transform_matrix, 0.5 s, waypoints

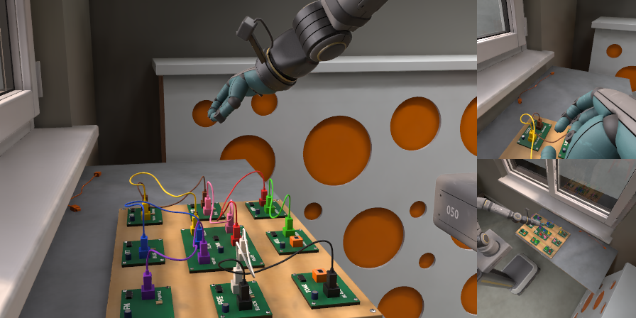R 483 -214 1014, 68 1 -74, 1 -100 0, 11, tips 14 23 91, 15 56 92, 5 37 62. Base. Camera 578 581 1133, -17 -96 -22, -99 17 -1
matrix: 0.736 0.010 0.677 0.483 0.007 -1.000 0.007 -0.214 0.677 -0.001 -0.736 1.014; gripper: 0.011; thumb: 0.014 0.023 0.091; index: 0.015 0.056 0.092; middle: 0.005 0.037 0.062
base: 0.000 0.000 0.000

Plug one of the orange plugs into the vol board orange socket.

matrix: 0.730 0.008 0.683 0.482 0.010 -1.000 0.000 -0.214 0.683 0.007 -0.730 1.015; index: 0.015 0.056 0.091; middle: 0.005 0.037 0.061
base: 0.011 -0.105 0.004
